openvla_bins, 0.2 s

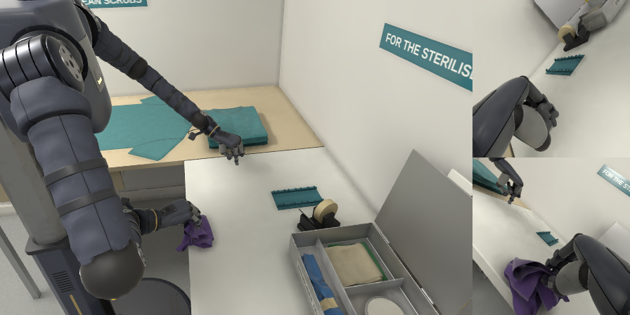R -133 192 952, 43 54 72, 69 -71 12, 1, tips 15 34 125, 22 51 126, 4 50 126, -13 47 122, -28 49 109. L 1 18 1234, 32 86 40, -85 7 53, 0, tips 21 -45 81, 17 -48 125, 6 -44 74, -10 -40 67, -22 -39 60. Base. Camera 1611, -1 -83 -56

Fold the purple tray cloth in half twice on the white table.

125 130 129 130 134 130 0 128 128 128 128 128 128 128 128 128 128 128 128 128 128 128 128 128 128 128 128 128 0 128 128 128 128 128 128 128 128 128 128 128 128 128 128 128 128 128 128
